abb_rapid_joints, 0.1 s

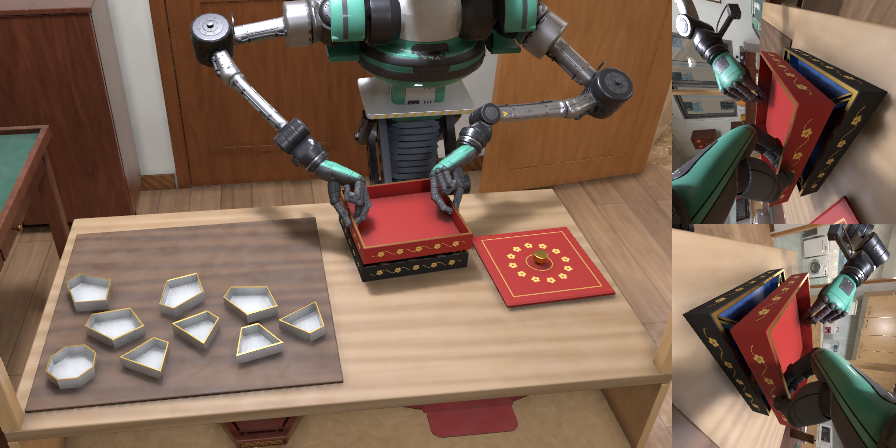R joints 53 88 -73 122 113 -20 -104, 447 -236 88, 70 6 -71, -9 100 0, 0, tips 15 40 123, 23 54 126, 6 54 125, -10 42 56, -22 42 51. L joints 56 45 -80 129 17 -51 -6, 426 -9 87, 70 5 -72, -8 100 0, 0, tips 15 -41 123, 24 -55 125, 7 -55 125, -10 -42 56, -22 -42 51. Torso joints 280. Base. Camera 1658 -414 965, -80 10 -59, 12 99 0
T_ROB_R: MoveAbsJ [53.1,87.6,-73.4,122.3,112.8,-19.6,-103.9], vmax, fine, tool0;
T_ROB_R: g_MoveTo 0.0;
T_ROB_R: Set_thumb [15.1,39.6,123.5];
T_ROB_R: Set_index [23.2,53.9,125.5];
T_ROB_R: Set_middle [6.0,54.1,124.6];
T_ROB_R: Set_ring [-10.1,42.1,56.2];
T_ROB_R: Set_little [-21.8,41.5,51.2];
T_ROB_L: MoveAbsJ [55.6,44.7,-80.1,128.6,16.7,-51.4,-6.3], vmax, fine, tool0;
T_ROB_L: g_MoveTo 0.0;
T_ROB_L: Set_thumb [15.3,-40.6,123.4];
T_ROB_L: Set_index [23.6,-55.1,124.9];
T_ROB_L: Set_middle [6.6,-54.9,125.3];
T_ROB_L: Set_ring [-10.1,-42.2,56.0];
T_ROB_L: Set_little [-21.9,-41.5,51.1];
Set_torso [279.8];
Set_base [0.0,0.0,0.0];

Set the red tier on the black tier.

T_ROB_R: MoveAbsJ [51.9,90.1,-73.8,124.7,114.8,-18.2,-106.4], vmax, fine, tool0;
T_ROB_R: Set_thumb [21.3,78.3,99.6];
T_ROB_R: Set_index [18.1,31.3,114.0];
T_ROB_R: Set_middle [4.6,34.1,112.3];
T_ROB_R: Set_ring [-10.6,41.7,56.7];
T_ROB_R: Set_little [-21.2,41.1,51.6];
T_ROB_L: MoveAbsJ [54.3,45.0,-80.3,131.1,14.8,-53.8,-5.2], vmax, fine, tool0;
T_ROB_L: Set_thumb [21.0,-79.2,99.1];
T_ROB_L: Set_index [18.7,-34.8,114.3];
T_ROB_L: Set_middle [4.2,-32.7,111.7];
T_ROB_L: Set_ring [-10.4,-42.1,56.0];
T_ROB_L: Set_little [-21.5,-41.5,51.0];
